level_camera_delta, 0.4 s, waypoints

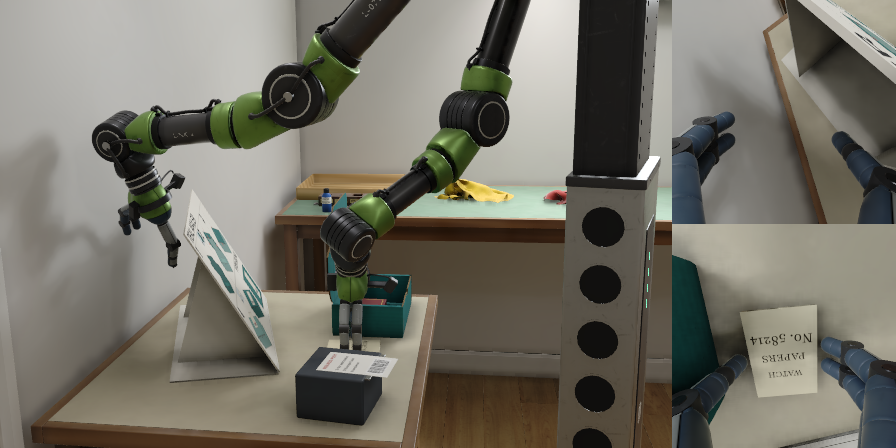R 20 564 1450, 0 100 -1, -10 -1 -100, 74, tips 0 -46 145, 12 45 147, -12 45 147. L -359 375 1499, -15 81 57, 74 48 -47, 97, tips 0 58 146, 12 -57 147, -12 -57 146. Base. Camera 583, -1 23 97, 100 2 0

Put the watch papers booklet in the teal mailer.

R501510500500500500501t500500500i500500500m500500500 L501499500500500500501t500500500i500500500m500500500 B500500500
